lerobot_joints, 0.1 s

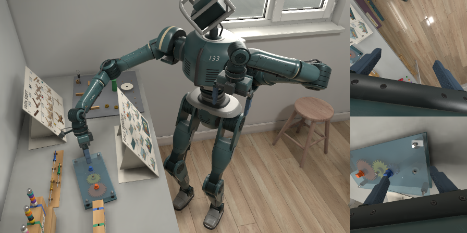R joints 62 43 -75 58 -87 60 39, 590 -306 841, 20 33 -92, -48 -79 -38, 85. L joints 139 57 -105 109 -56 107 -124, 358 260 1248, 0 0 -100, -4 100 0, 110. Torso joints 448. Base. Camera 1227 604 1932, -65 -43 -63, -57 82 2
{"right_j1.pos": 62.1, "right_j2.pos": 42.9, "right_j3.pos": -75.3, "right_j4.pos": 57.8, "right_j5.pos": -86.7, "right_j6.pos": 60.3, "right_j7.pos": 38.8, "right_grip.pos": 77, "left_j1.pos": 138.9, "left_j2.pos": 56.9, "left_j3.pos": -104.7, "left_j4.pos": 108.7, "left_j5.pos": -56.3, "left_j6.pos": 106.8, "left_j7.pos": -124.2, "left_grip.pos": 100, "t1.pos": 447.7, "forward.pos": 0.0, "left.pos": 0.0, "turn_left.pos": 0.0}

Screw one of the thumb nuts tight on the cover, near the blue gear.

{"right_j1.pos": 62.3, "right_j2.pos": 43.4, "right_j3.pos": -75.2, "right_j4.pos": 58.3, "right_j5.pos": -86.6, "right_j6.pos": 60.7, "right_j7.pos": 38.9, "right_grip.pos": 77, "left_j1.pos": 138.9, "left_j2.pos": 56.9, "left_j3.pos": -104.7, "left_j4.pos": 108.7, "left_j5.pos": -56.3, "left_j6.pos": 106.8, "left_j7.pos": -124.2, "left_grip.pos": 100, "t1.pos": 447.6, "forward.pos": 0.1, "left.pos": 0.0, "turn_left.pos": 0.0}
